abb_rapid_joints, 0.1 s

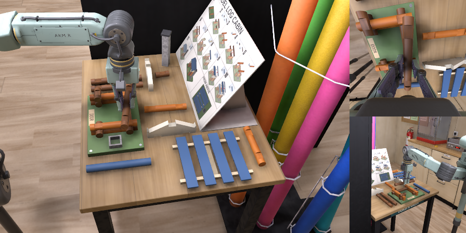R joints -109 105 80 113 -108 -93 -92, 503 337 100, 0 -1 -100, 100 -5 0, 20. Torso joints 619. Base. Camera 569 -360 773, 8 68 -73, 100 -8 3
MoveAbsJ [-109.5,105.4,80.3,112.9,-108.4,-92.8,-92.2], vmax, fine, tool0;
g_MoveTo 20.2;
Set_torso [618.5];
Set_base [0.0,0.0,0.0];

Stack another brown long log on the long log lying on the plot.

MoveAbsJ [-110.0,104.9,82.1,110.5,-106.7,-91.9,-94.9], vmax, fine, tool0;
g_MoveTo 0.5;
Set_base [0.0,0.1,0.0];
